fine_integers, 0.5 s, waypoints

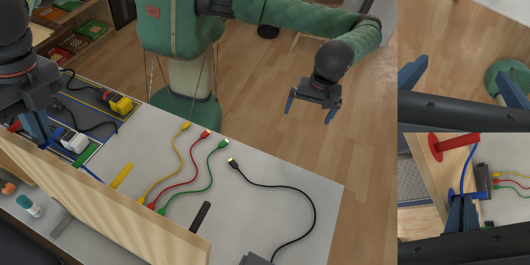R 956 174 374, 17 -2 -98, -98 13 -17, 4. L 491 647 121, 0 0 -100, 0 -100 0, 110. Camera 1127 525 743, -58 -21 -79, -35 94 0
95555,17404,37418,-19844,22750,-1966,407,49085,64653,12114,31405,28,-22,11000

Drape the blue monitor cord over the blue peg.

95504,17245,37341,-19850,22752,-1957,0,49116,64629,12111,31414,24,-11,11000
